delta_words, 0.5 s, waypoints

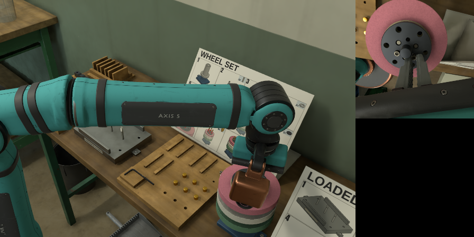R 178 633 545, 1 100 -1, 95 -1 -30, 9. Base. Camera 1644, 0 62 78, 100 0 0

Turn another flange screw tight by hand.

R right 4 down 2 away 2 ccw 47 open 15 B500500500
